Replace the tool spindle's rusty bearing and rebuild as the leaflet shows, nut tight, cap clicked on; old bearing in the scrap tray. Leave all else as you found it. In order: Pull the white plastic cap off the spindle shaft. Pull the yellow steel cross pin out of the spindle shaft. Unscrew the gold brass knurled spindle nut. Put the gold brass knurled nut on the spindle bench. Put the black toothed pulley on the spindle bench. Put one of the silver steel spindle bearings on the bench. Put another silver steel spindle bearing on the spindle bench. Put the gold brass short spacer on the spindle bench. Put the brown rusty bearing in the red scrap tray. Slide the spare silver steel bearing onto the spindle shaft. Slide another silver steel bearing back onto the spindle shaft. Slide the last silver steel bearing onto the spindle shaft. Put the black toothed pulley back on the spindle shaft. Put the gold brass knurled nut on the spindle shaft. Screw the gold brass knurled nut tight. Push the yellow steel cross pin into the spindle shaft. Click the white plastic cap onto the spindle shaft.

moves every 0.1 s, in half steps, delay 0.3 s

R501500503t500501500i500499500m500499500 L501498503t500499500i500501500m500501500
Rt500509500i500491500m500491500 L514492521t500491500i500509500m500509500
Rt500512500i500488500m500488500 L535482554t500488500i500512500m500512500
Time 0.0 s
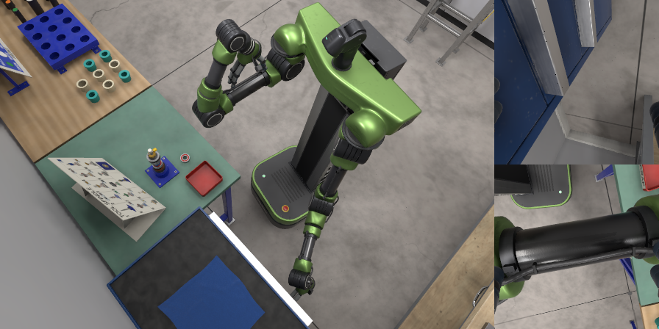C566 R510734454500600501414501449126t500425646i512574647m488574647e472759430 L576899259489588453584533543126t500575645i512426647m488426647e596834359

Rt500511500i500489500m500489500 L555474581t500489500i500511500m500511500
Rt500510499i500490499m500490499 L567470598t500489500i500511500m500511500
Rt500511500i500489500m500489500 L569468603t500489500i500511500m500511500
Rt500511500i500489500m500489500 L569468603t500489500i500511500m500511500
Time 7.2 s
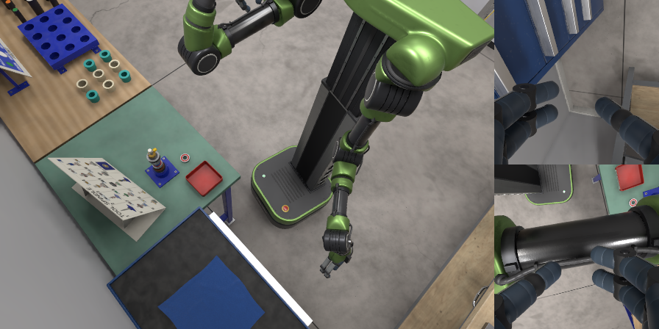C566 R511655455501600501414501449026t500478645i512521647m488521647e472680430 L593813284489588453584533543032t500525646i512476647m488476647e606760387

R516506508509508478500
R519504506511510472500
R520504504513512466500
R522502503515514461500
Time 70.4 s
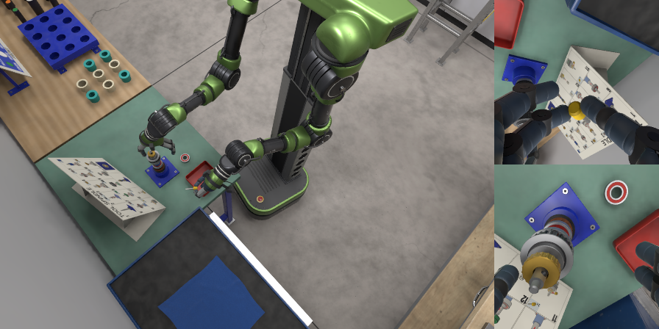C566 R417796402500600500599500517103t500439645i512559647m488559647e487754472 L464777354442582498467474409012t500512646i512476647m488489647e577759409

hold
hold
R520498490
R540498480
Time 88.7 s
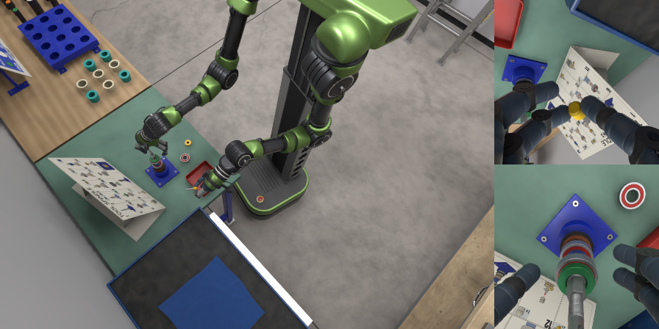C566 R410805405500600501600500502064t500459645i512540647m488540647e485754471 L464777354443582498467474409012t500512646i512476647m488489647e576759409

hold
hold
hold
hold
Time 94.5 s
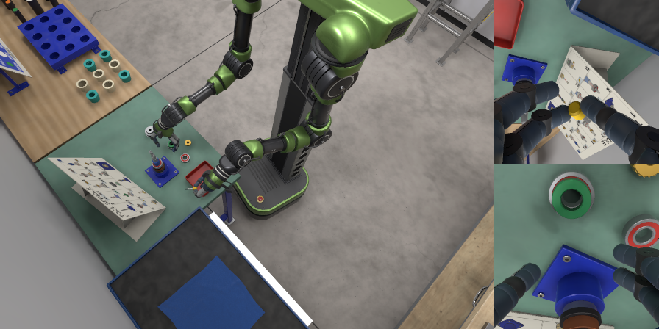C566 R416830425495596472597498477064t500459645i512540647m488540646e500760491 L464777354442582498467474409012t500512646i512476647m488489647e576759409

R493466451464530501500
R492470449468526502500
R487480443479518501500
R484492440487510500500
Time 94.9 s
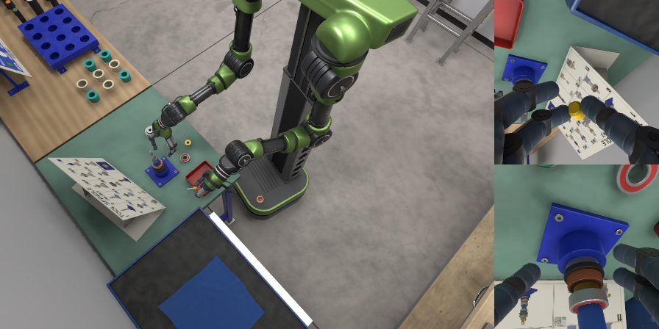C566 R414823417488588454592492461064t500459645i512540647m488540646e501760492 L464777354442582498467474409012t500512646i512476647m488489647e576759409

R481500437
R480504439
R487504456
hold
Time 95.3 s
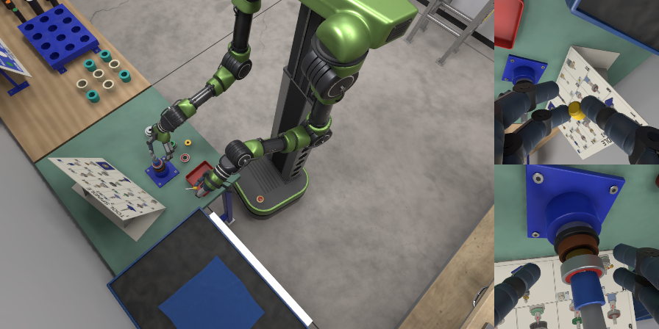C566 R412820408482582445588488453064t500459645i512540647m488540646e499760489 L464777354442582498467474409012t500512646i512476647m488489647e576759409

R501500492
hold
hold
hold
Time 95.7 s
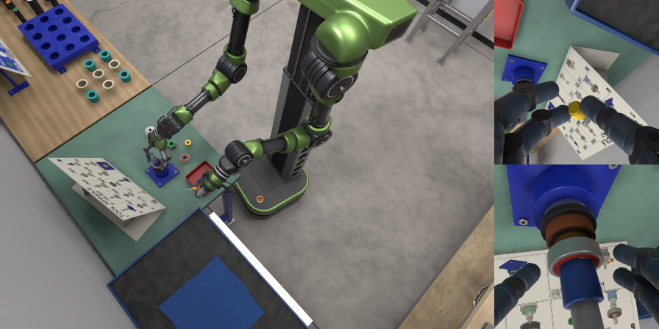C566 R409821401482582445587487453064t500459645i512540647m488540646e494758484 L464777354443582498467474409012t500512646i512476647m488489647e576759409

Rt500514500i500486500
hold
hold
R501498503t500505500
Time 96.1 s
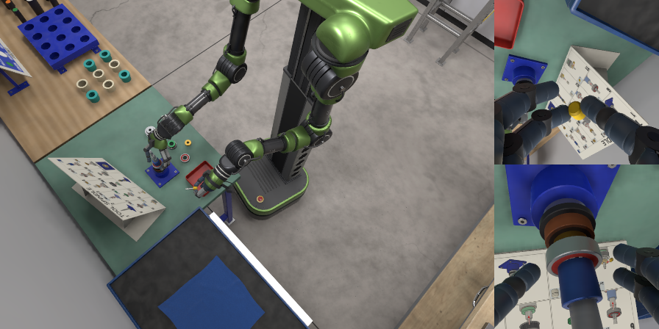C566 R409821400482582445587487453063t500459645i512540647m488540646e494758483 L464777354442582498467474409012t500512646i512476647m488489647e576759409

Rt500506500i500495499
Rt500508500i500492498
Rt500510499i500490497
Rt500512498i500487497
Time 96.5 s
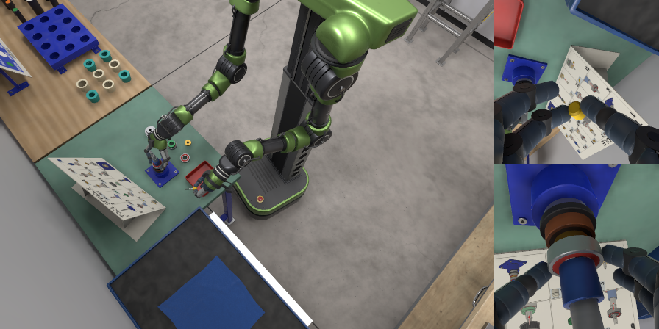C566 R409821400482582445587487453047t500470646i512529647m488540646e494758483 L464777354442582498467474409012t500512646i512476647m488489647e576759409

Rt500512497i500485496
Rt500513496i500483496
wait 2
R504480501
R504460501
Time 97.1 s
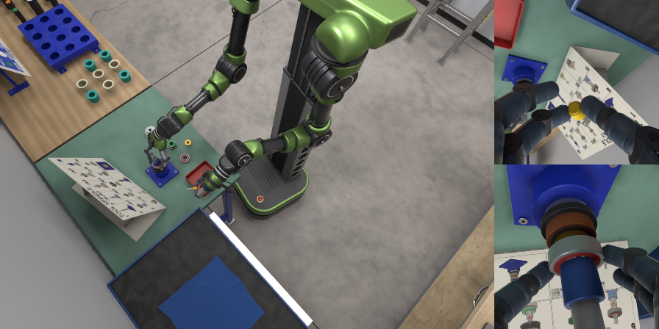C566 R409821400482582445587487453045t500472646i512529647m488540646e494758483 L464777354443582498467474409012t500512646i512476647m488489647e576759409

R504426501
R504398501
R504376501
R503366503
R504362501
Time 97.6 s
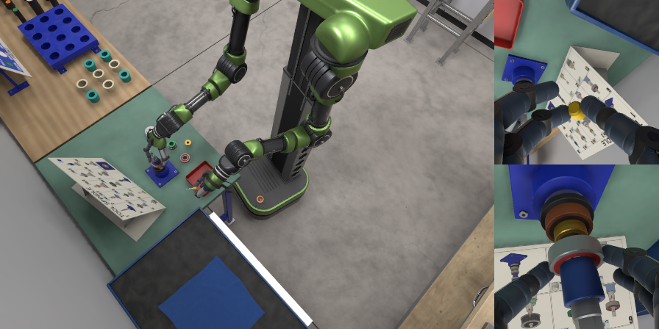C566 R409817400482582445587487453045t500472646i512529647m488540646e494758484 L464777354443582498467474409012t500512646i512476647m488489647e577759409

R500362506
R484376529
R467398555
R455452578
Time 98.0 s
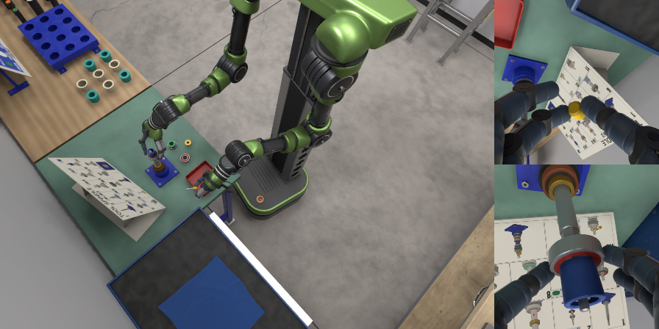C566 R409796401482582445587488453045t500473646i512529647m488540646e495758484 L464777354442582498467474409012t500512646i512476647m488489647e577759409

R450506587
R455562580
R464596566499500502500
R473618550
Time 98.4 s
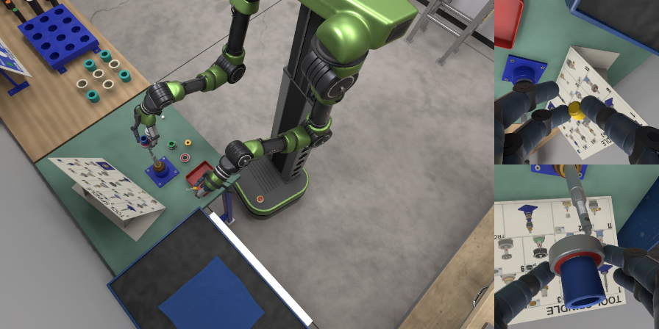C566 R405779407482582445587487453045t500473646i512529647m488540646e492758484 L464777354442582498467474409012t500512646i512476647m488489647e576759409

R478628541
R480632536
R482632534
R485634533
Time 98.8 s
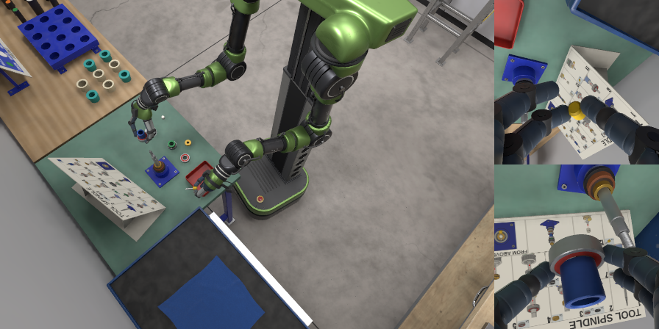C566 R399789417483582445588487453045t500473646i512529647m488540646e494759488 L464777354442582498467474409012t500512646i512476647m488489647e576759409

R486634531
R486634531
R484628529
R488612523
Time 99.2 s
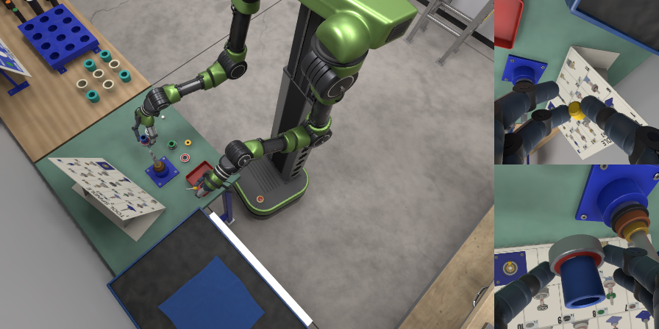C566 R395811423483582445588487453045t500473646i512529647m488540646e494759490 L464777354442582498467474409012t500512646i512476647m488489647e576759409

R494594517
R499568510
R503546505
hold
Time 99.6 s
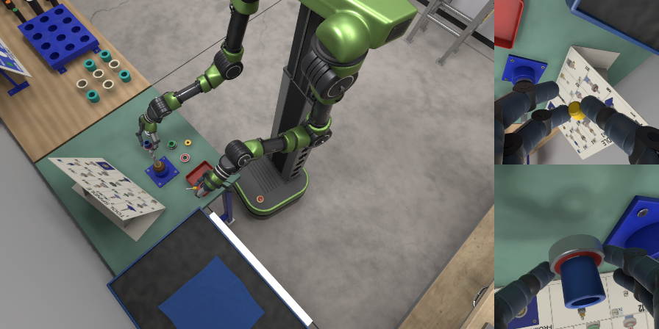C566 R392835428482581445588487453045t500473646i512529647m488540646e490758488 L464777354442582498467474409012t500512646i512476647m488489647e576759409

R502510501
hold
hold
Rt500499500i500496499
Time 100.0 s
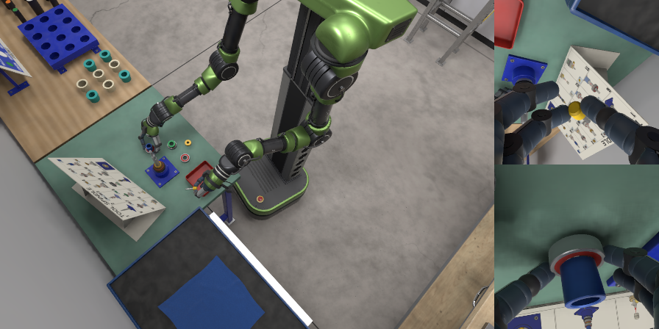C566 R392844430482581445588487453045t500473646i512529647m488540646e486757486 L464777354443582498467474409012t500512646i512476647m488489647e577759409

Ri500493498
R502500501i500496499
R502502501t500501500i500499500
Rt500501500i500501500m500502500
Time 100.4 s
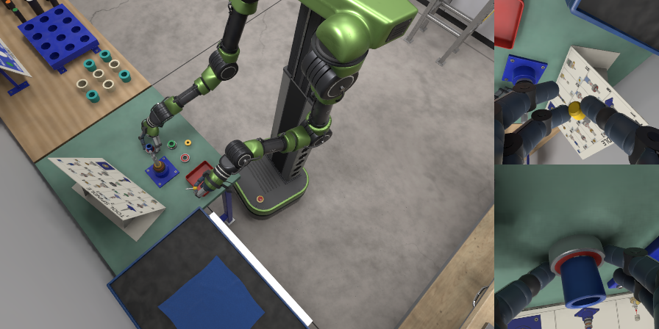C566 R392845430482581445588488453045t500473645i512530647m488540646e485757486 L464777354442582498467474409012t500512646i512476647m488489647e576759409

Rt500498500i500503500m500503500
R502486501t500497500i500503500m500505500
R502458501t500487500i500509499m500508500
R506432500t500486500m500506500
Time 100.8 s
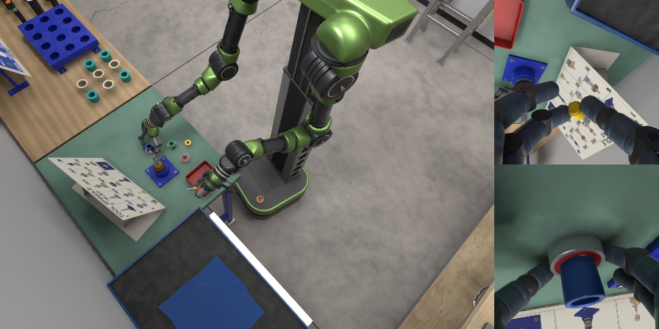C566 R392845429482581445588488453047t500471645i512531647m488540646e485757486 L464777354442582498467474409012t500512646i512476647m488489647e576759409

R518418502t500490500m500502500
R544418500501502498500t500496500m500497500
R575420495499504497500m500495500
R595430474499506496500m500493500
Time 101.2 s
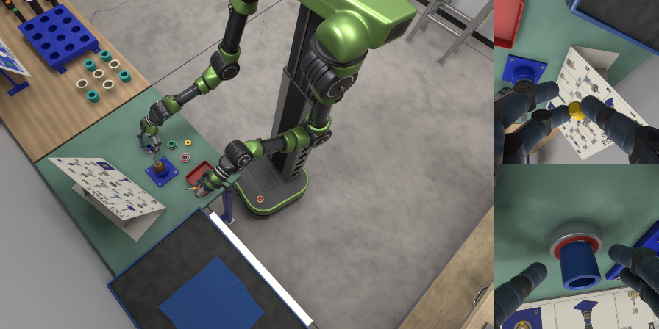C566 R392840429482582445587488453063t500462646i512538647m488547647e488758487 L464777354443582498467474409012t500512646i512476647m488489647e576759409

R600444445497506495500i500499500m500495500
R581462419497506495500
R557480405497504495500
R529494404
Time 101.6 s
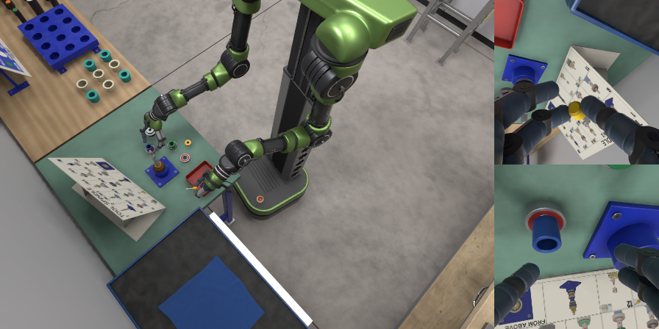C566 R401827428482582445586487451067t500458646i512541647m488543646e499760492 L464777354442582498467474409012t500512646i512476647m488489647e576759409

R507502414499502497500
R493506424
R485506432
R486506445
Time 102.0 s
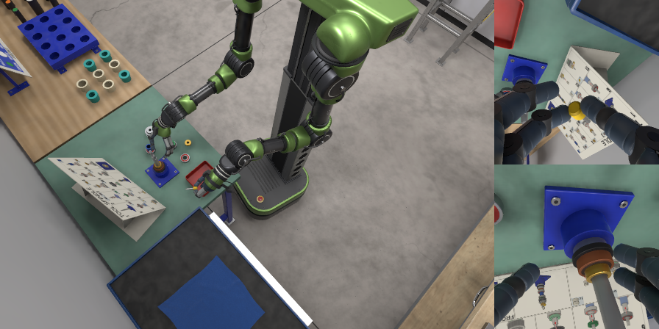C566 R412823414482582445585485449065t500458646i512540647m488540647e501760491 L464777354442582498467474409012t500512646i512476647m488489647e576759409

R492502466
hold
hold
hold
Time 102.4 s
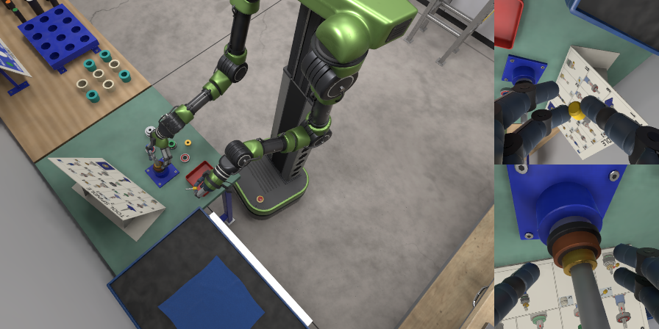C566 R410824403482582445584484448065t500458646i512540647m488540647e494758484 L464777354443582498467474409012t500512646i512476647m488489647e576759409

hold
R499500502
Rt500510500i500491500
Rt500521500i500482500
Ri500482500
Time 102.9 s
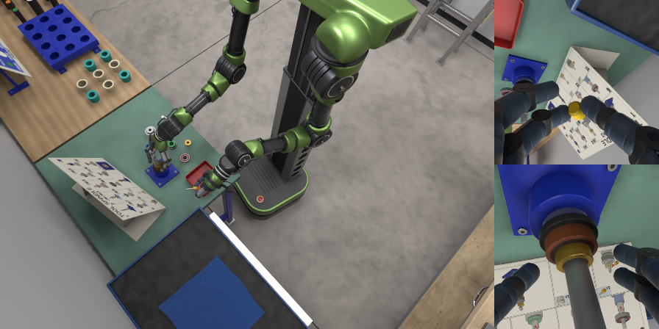C566 R409824401482582445584484448065t500458646i512540647m488540647e493758482 L464777354442582498467474409012t500512646i512476647m488489647e576759409

Ri500486500
hold
Rt500503500
Rt500504499i500494499
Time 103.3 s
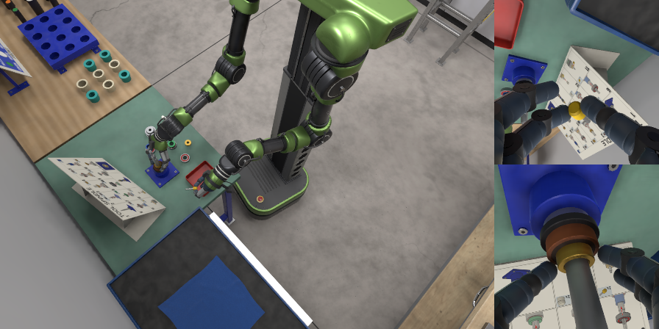C566 R409825400482582445584484448039t500476646i512525647m488540647e493758482 L464777354442582498467474409012t500512646i512476647m488489647e576759409

Rt500505499i500492498
Rt500506498i500490497
Rt500507498i500488497
Ri500486496
Rt500508498i500484495
Rt500508497i500482494
Rt500509497i500481493
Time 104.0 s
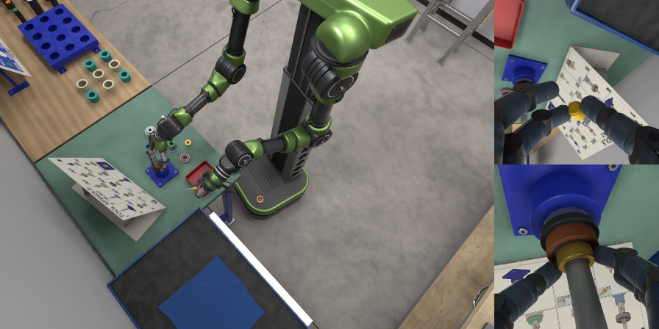C566 R409825401482582445584484448035t500479646i512522647m488540647e493758482 L464777354442582498467474409012t500512646i512476647m488489647e576759409

Rt500510496i500479492
Rt500511496i500479491
Rt500512496i500478491
Rt500514496
R501500504t500515496i500477491
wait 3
R501480503
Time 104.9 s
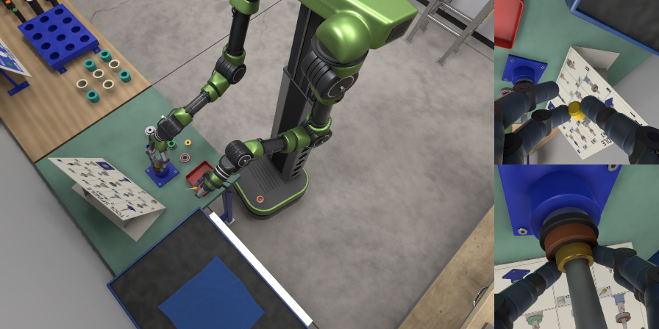C566 R409825401482582445584484448035t500478646i512521647m488540647e493758482 L464777354442582498467474409012t500512646i512476647m488489647e576759409

R501456503
R501418503
R501388503
R503366503
R501354503
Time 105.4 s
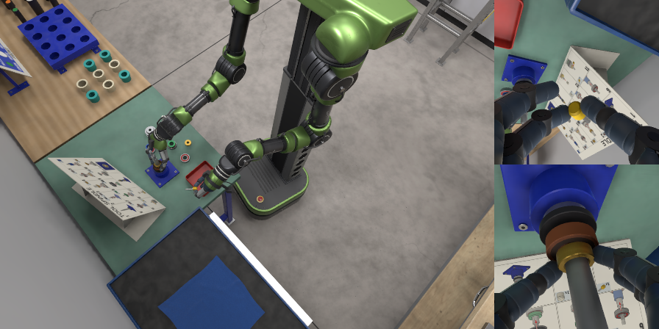C566 R409821401482582445584484448034t500480646i512521647m488540647e493758483 L464777354443582498467474409012t500512646i512476647m488489647e576759409

R503350503
R506356506
R534386524
R565430545
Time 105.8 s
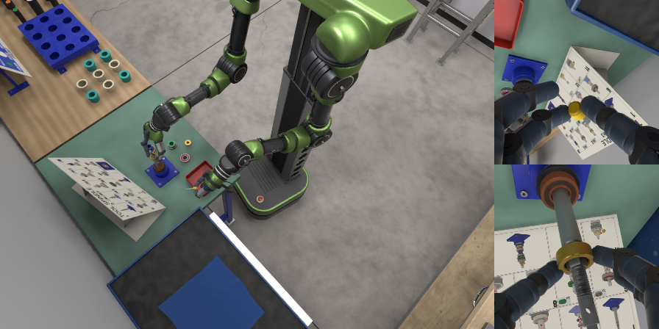C566 R409800401482582445584484448033t500480646i512521647m488540647e494758484 L464777354442582498467474409012t500512646i512476647m488489647e577759409

R582496557
R584554557
R572598549
R558622540
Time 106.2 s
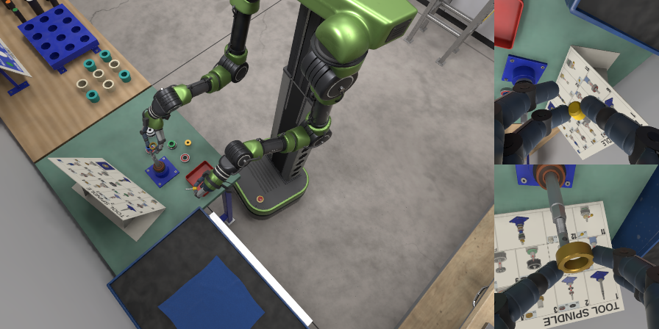C566 R415783405482582445584484448033t500480646i512520647m488540647e496759485 L464777354443582498467474409012t500512646i512476647m488489647e576759409

R546634532
R541638528
R540640526
R540642526
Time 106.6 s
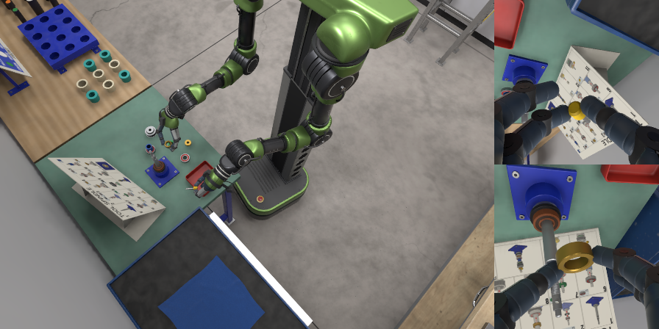C566 R426798412482582445584484448033t500480646i512520647m488540647e507760496 L464777354442582498467474409012t500512646i512476647m488489647e576759409

R538640525
R536634525
R525596519
R515552511
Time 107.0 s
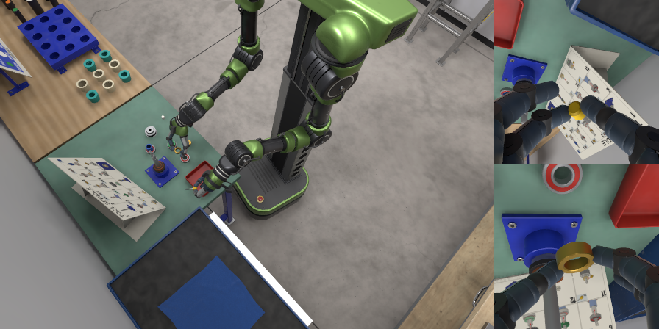C566 R432822416482582445584484448033t500480646i512520647m488540647e512760502 L464777354443582498467474409012t500512646i512476647m488489647e576759409

R507518504
hold
hold
hold
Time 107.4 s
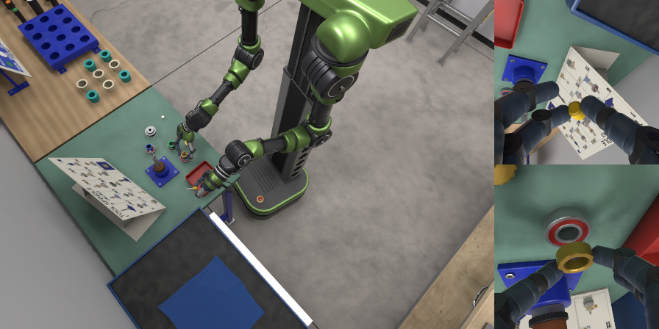C566 R436836419482582445584484448033t500480646i512520647m488540647e512760503 L464777354443582498467474409012t500512646i512476647m488489647e576759409

R499512502
R497524501
R497530501
R499526502
R501516503
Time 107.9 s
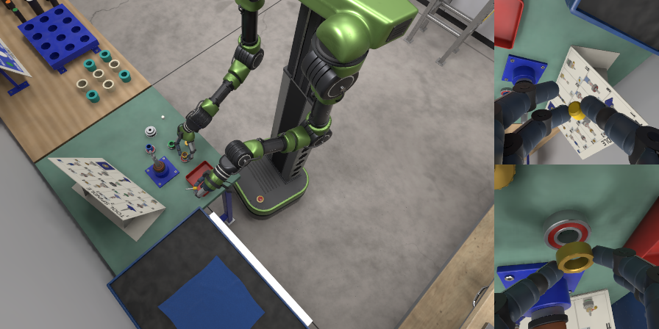C566 R436837419482582445584484448033t500480646i512520647m488540647e512760503 L464777354442582498467474409012t500512646i512476647m488489647e576759409

hold
hold
hold
hold
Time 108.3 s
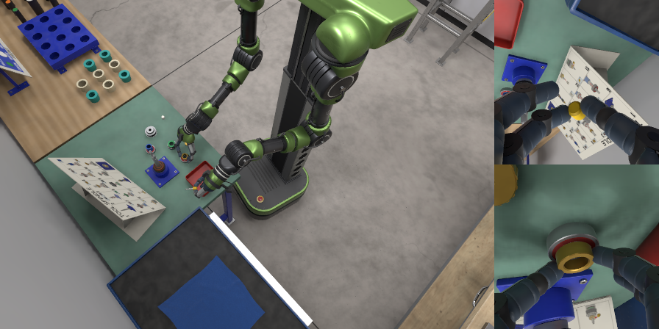C566 R435842419482582445584484448033t500480646i512520647m488540647e511760502 L464777354443582498467474409012t500512646i512476647m488489647e576759409

R504504501t500499500i500499500
R504506501t500499500
R504504501i500501500m500501500
R499500502t500500499i500502500m500503500
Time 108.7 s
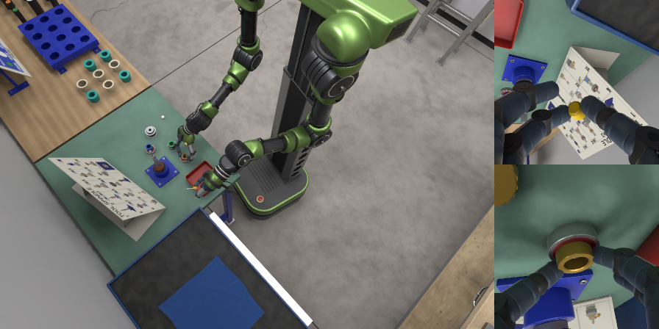C566 R435842419482582445584484448033t500480646i512520647m488540647e511760501 L464777354442582498467474409012t500512646i512476647m488489647e576759409

R488478498500498500500t500499499i500504500m500504500
R471454493t500497500i500505501m500505500
R439434480501496503500t500483500i500517500m500512500
R412430473503494505500t500482500i500517500m500511500
